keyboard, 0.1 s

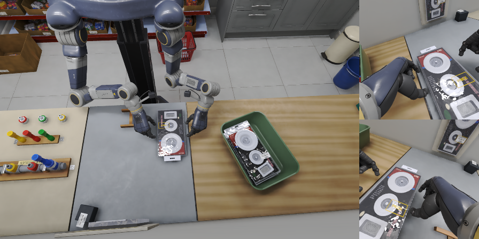R -114 901 396, 40 92 3, 6 1 -100, 35, tips 16 12 125, 15 81 125, 6 44 74, -10 40 66, -21 39 60. L 60 903 406, -42 91 -2, -5 -1 100, 35, tips 16 -12 125, 15 -81 126, 6 -44 74, -10 -40 66, -21 -39 59. Base. Camera 951, 2 89 45, 100 -2 0

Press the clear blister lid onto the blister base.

R> d6 l1 x1 L> a5 j1 x1
